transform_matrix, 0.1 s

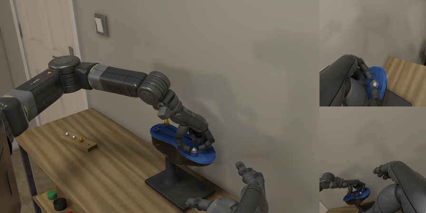R 463 -99 356, -21 95 -22, 93 27 25, 96, tips 15 -12 123, 21 106 124, 4 106 125, -13 107 122, -28 104 102. L 534 248 208, -1 0 -100, -98 19 1, 11, tips 18 -29 107, 17 -65 108, 7 -44 73, -10 -40 65, -22 -40 57. Base. Camera 246 -622 785, 20 88 -43, 97 -24 -6
right matrix: -0.294 0.932 -0.213 0.463 0.152 0.265 0.952 -0.099 0.944 0.248 -0.220 0.356; gripper: 0.096; thumb: 0.015 -0.012 0.123; index: 0.021 0.106 0.124; middle: 0.004 0.106 0.125; ring: -0.013 0.107 0.122; little: -0.028 0.104 0.102
left matrix: -0.193 -0.981 -0.011 0.534 -0.981 0.193 0.000 0.248 0.002 0.011 -1.000 0.208; gripper: 0.011; thumb: 0.018 -0.029 0.107; index: 0.017 -0.065 0.108; middle: 0.007 -0.044 0.073; ring: -0.010 -0.040 0.065; little: -0.022 -0.040 0.057
base: 0.000 0.000 0.000

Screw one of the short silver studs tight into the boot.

right matrix: -0.296 0.931 -0.212 0.463 0.153 0.265 0.952 -0.099 0.943 0.249 -0.221 0.356
left matrix: 0.270 -0.963 -0.008 0.534 -0.963 -0.270 0.004 0.247 -0.006 0.007 -1.000 0.207; thumb: 0.018 -0.030 0.107; index: 0.017 -0.065 0.107; ring: -0.010 -0.040 0.066; little: -0.021 -0.040 0.059
